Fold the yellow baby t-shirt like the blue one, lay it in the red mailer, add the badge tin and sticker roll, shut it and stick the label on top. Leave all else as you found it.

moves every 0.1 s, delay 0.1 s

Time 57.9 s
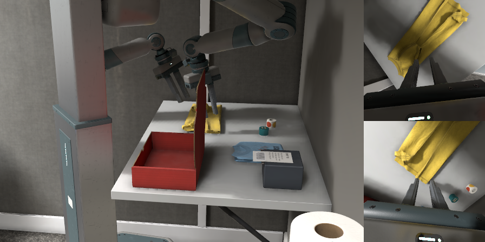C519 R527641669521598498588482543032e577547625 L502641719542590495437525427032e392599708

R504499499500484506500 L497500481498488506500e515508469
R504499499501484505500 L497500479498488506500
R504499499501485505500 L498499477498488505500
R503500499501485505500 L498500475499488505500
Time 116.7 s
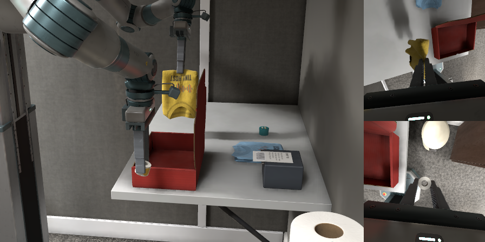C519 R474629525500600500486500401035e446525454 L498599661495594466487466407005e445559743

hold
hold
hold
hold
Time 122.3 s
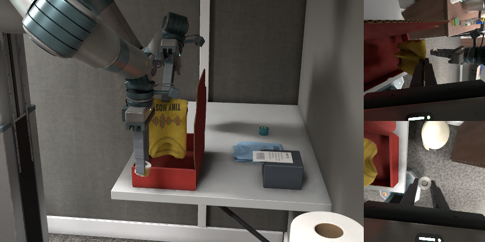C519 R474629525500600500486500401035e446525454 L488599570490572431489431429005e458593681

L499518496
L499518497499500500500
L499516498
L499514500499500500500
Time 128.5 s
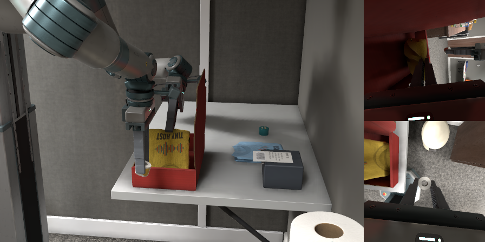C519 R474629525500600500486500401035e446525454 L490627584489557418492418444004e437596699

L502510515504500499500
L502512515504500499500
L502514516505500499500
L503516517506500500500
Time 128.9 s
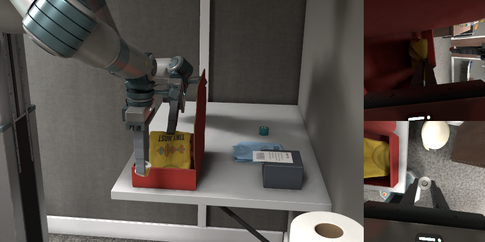C519 R474629525500600500486500401035e446525454 L491631589489561421491420440004e437595701

L503517517506500499500
L503518517506500499500
L502520516506500499500
L501522516506500499500
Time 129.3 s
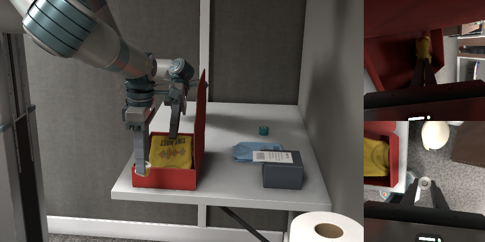C519 R474629525500600500486500401035e446525454 L492637595489566426491425435004e438594704

L501522514506500499500
L501521511506500499500
L500519507505500499500
L500517504504500499500
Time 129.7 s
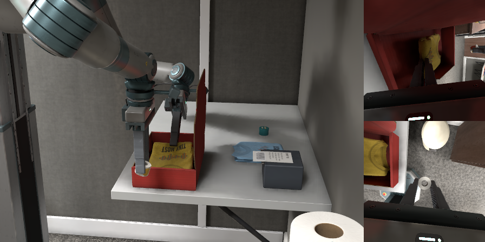C519 R474629525500600500486500401035e446525454 L493646599490572431490430429004e438594705

L499514502503499499500
L499512502503499500500
L499510501
L499508501502500500500
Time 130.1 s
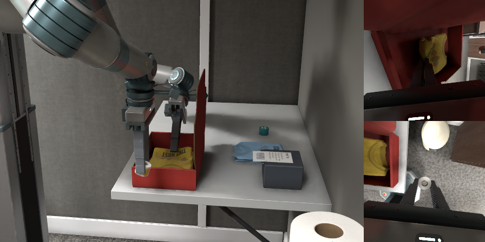C519 R474629525500600500486500401035e446525454 L493651600491574433490433427004e437594704

hold
hold
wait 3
L500500500
hold
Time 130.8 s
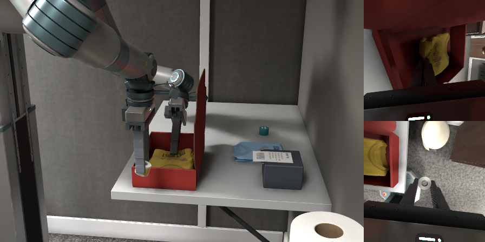C519 R474629525500600500486500401035e446525454 L493652600491575434490434426004e437594703

hold
L499500500
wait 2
L499499501500500500513
L499498501499501500500
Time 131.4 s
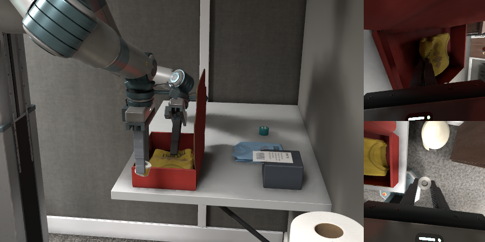C519 R474629525500600500486500401035e446525454 L493652600491575434490434426008e437595703

L499497501
L500496502
L500496503501500499500
L500495506
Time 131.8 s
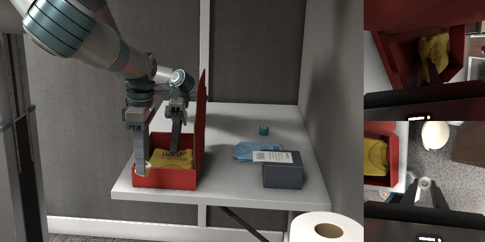C519 R474629525500600500486500401035e446525454 L493651600490574434489433426017e438594704

L500495510502500499500
L501494514503500500500
L501493516503500500500
L501492517503500500500
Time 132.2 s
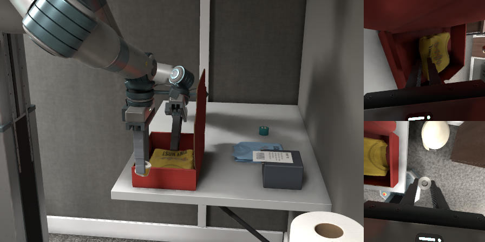C519 R474629525500600500486500401035e446525454 L493650604491577436489436424017e438593706

L501491515503500499500
L501490512503500499500
L500489508506500499500
L500488506509500499500
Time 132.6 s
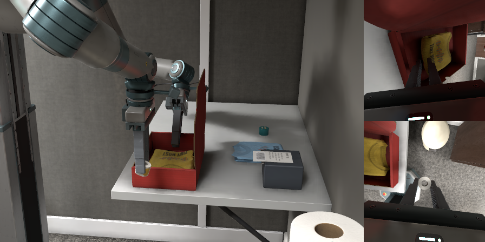C519 R474629525500600500486500401035e446525454 L494647609492579439489438422017e438591709

L500486504512500498500
L500484504513500498500
L500482504513500498500
L500479504513500499500
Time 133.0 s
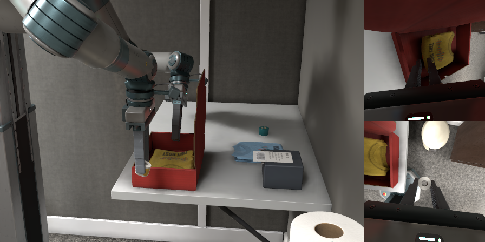C519 R474629525500600500486500401035e446525454 L494642610494587451488450414017e443590709

L499477504513500499500
L499475504513500498500
L500473504513501498500
L500473504512501498500
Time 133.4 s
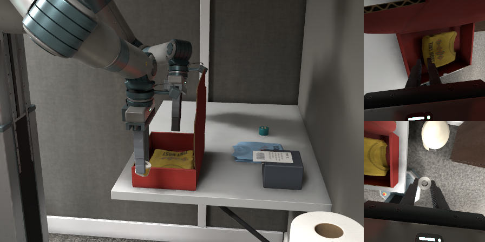C519 R474629525500600500486500401035e446525454 L494633611496594467487467407017e452588704

L500480503509500499500
hold
hold
hold
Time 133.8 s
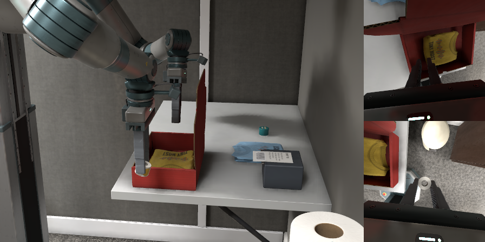C519 R474629525500600500486500401035e446525454 L494628612497597474486474404017e457587701

hold
L501503494501500499522
L504507487502500497500
L507511480503500495500
L509514477504500493500
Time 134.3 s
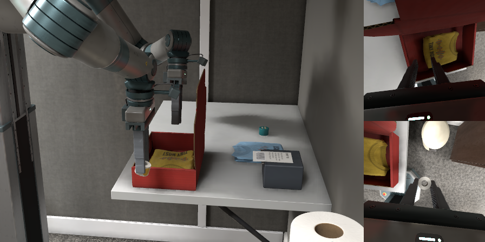C519 R474629525500600500486500401035e446525454 L495630609499597476486476404039e458589696

L510516476505500492500
L510518476506499491500
L510519478506499491500
L510521480507499490500
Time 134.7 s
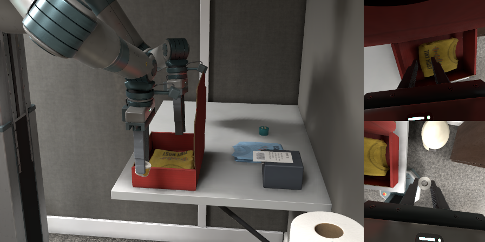C519 R474629525500600500486500401035e446525454 L499635602506598481484482403039e459590689

L509521484506499491500
L507522488506499492500
L506521492505499494500
L504521495504499496500
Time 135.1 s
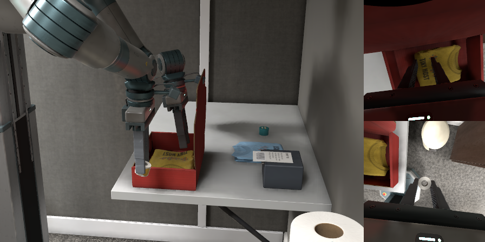C519 R474629525500600500486500401035e446525454 L502643595517598489484492402039e459592680

L503520496503499498500
L502519497503500498500
L501516499503500499500
L501513500502500499500
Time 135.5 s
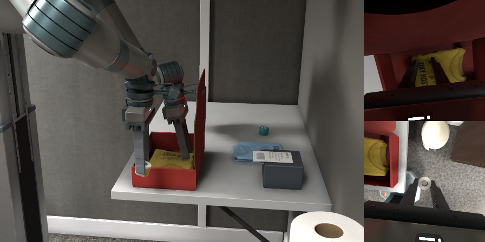C519 R474629525500600500486500401035e446525454 L504650593520598494485498401039e459594676

hold
hold
hold
hold
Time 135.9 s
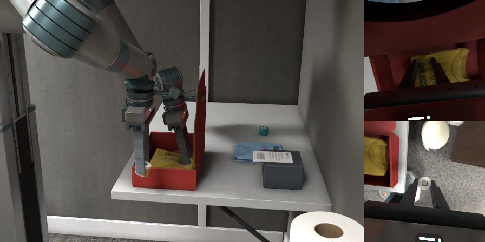C519 R474629525500600500486500401035e446525454 L504654593521598496485500401039e458594674

hold
L499501501
hold
L499501501
L500501501
hold
L500501501
hold
L499501501
hold
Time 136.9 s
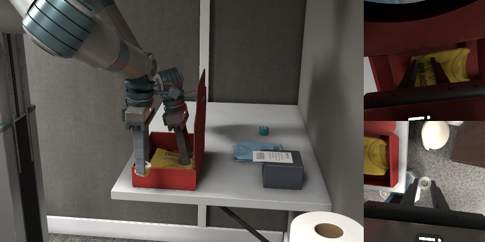C519 R474629525500600500486500401035e446525454 L504654593521598496485499401040e458594674

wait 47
L498494502
L497489502
L496483503499500499500
L495480503
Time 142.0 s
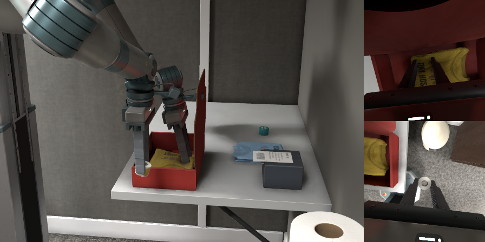C519 R474629525500600500486500401035e446525454 L504651593522598496485499401039e458594675

L494478505499500499500
L494477506
L495477508499500500500
L496477509498500499500
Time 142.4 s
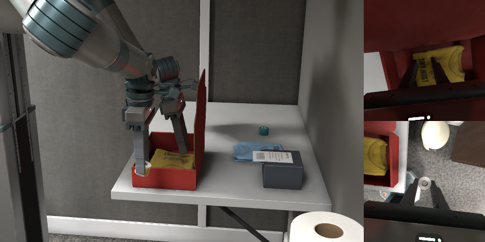C519 R474629525500600500486500401035e446525454 L502644595522597495485498401039e458594677

L497478511
L496480512498500499500
L497483513
L499487515499500500530
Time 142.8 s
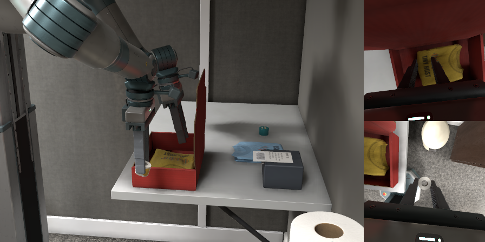C519 R474629525500600500486500401035e446525454 L501636599524597493485496401039e458593682

L501491518499500499500
L502494522e501494522
L504496530500500498500
L506497537501500498500
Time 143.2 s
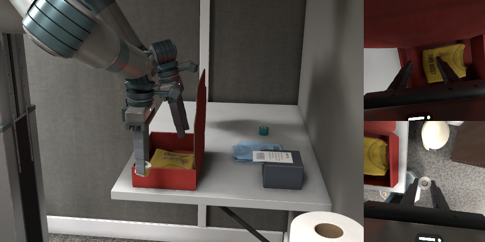C519 R474629525500600500486500401035e446525454 L501634605524597492485495401069e458592687

L507497545501499498500
L508497551501499498500
L509497558501500497500
L510497561e488477556
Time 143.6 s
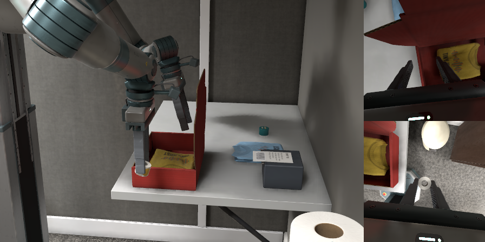C519 R474629525500600500486500401035e446525454 L504633620527596493486497401069e456588700

L510498564501500497500e487473557
L511497564
L511498562501499498500
L511497558501499498500
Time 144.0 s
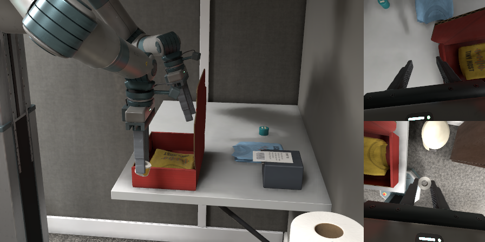C519 R474629525500600500486500401035e446525454 L509633645530595494485498401069e450577725

L510498551501499497500
L509498545501500497500
L508499535501500497500
L508499526
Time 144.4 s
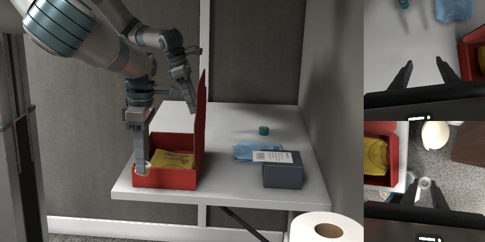C519 R474629525500600500486500401035e446525454 L513632662533594495486500401069e444568737

L509499516500500498500
L512500510500499498500
L516502506500500498500
L522503503500500498500
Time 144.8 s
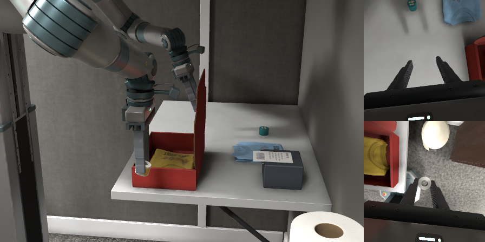C519 R474629525500600500486500401035e446525454 L517633666535594495486500401069e444566739

L527503502500500498500
L531504501500500498500
L534505500500500498500
L536506499500500498500e519503486
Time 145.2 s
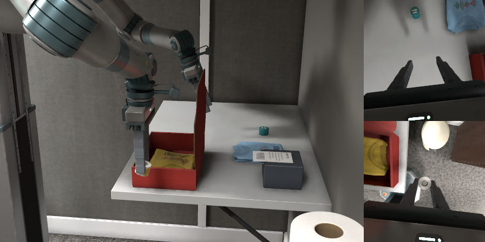C519 R474629525500600500486500401035e446525454 L526634667537593495486500401069e447566737

L538506499500500498500
L540506499500500498500
L540507497499500498500
L540507497499500498500
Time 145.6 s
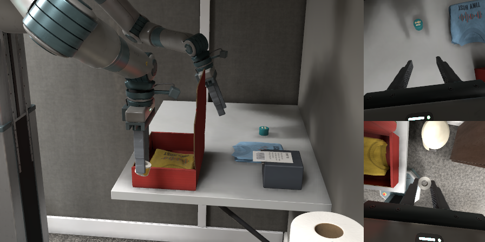C519 R474629525500600500486500401035e446525454 L540637666538592495486500401069e454568732

L539507496500500498500
L539506497500500498500
L537506496500500498500
L536506496
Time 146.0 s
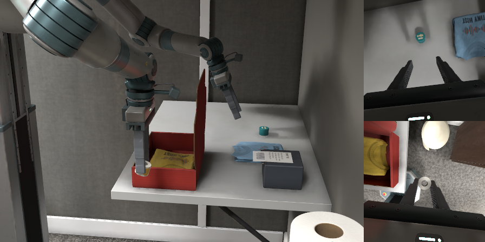C519 R474629525500600500486500401035e446525454 L554640665540592494486500401069e461570724

L535506496500499498500
L533506496
L530505496500500498500
L526504497
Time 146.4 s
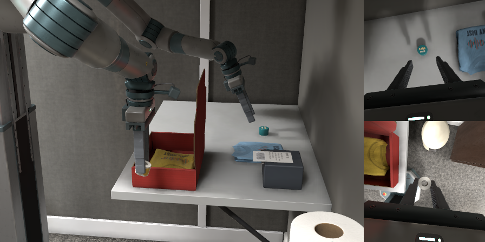C519 R474629525500600500486500401035e446525454 L567643664541591494486500401069e468571716

L517502498
hold
hold
hold
